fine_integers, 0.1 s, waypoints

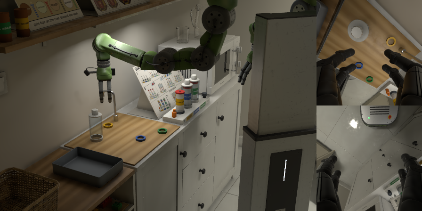R 366 -129 1032, 0 0 -100, 0 100 0, 126, tips 18 -74 147, 18 74 147, -18 74 147, -18 -74 147. L 401 608 1008, 0 -1 -100, 99 -15 0, 59, tips 19 38 146, 18 -38 147, -18 -37 146, -18 38 147. Base. Camera -1525 891 1749, 89 -25 -38, -27 -96 -1
36620,-12922,103154,0,-31406,-1,12610,1842,-7383,14668,1842,7364,14674,-1842,7364,14674,-1842,-7364,14674,40124,60833,100838,23799,20393,-68,5937,1873,3784,14634,1842,-3753,14661,-1842,-3713,14632,-1842,3750,14675,0,0,0

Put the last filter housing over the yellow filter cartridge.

36644,-13018,103129,0,-31410,-1,12610,1842,-7381,14669,1842,7362,14675,-1842,7362,14675,-1842,-7362,14675,38511,64836,100650,22310,22091,32,5974,1878,3741,14636,1842,-3755,14668,-1842,-3772,14635,-1842,3784,14678,-27,3,1
